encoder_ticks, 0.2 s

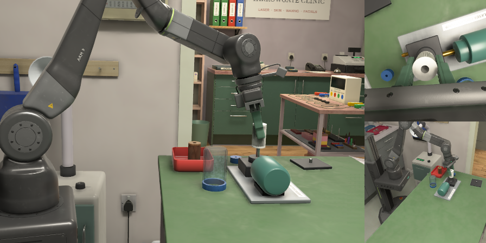R joints -4 36 76 -8 55 -149, 648 -49 122, 24 -10 -96, -38 -92 0, 35. Torso joints 412. Camera 136 -1023 352, 29 94 -19, 96 -28 3
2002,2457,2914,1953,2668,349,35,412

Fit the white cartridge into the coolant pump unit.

2003,2477,2933,1950,2630,354,31,412
